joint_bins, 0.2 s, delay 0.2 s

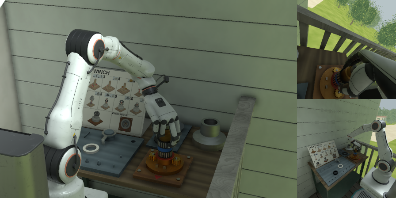R joints 9 23 101 -61 91 104, 531 -209 140, 1 -1 -100, -59 -81 0, 59, tips 21 24 177, 34 104 178, 9 105 178, -15 61 80, -31 59 72. Torso joints 500. Base. Camera -803 -580 952, 86 29 -42, 32 -95 1

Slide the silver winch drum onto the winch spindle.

128 128 128 128 128 128 140 128 129 128 128 128 128 128 129 128 128 125 132 128 127 132 128 128 128 128
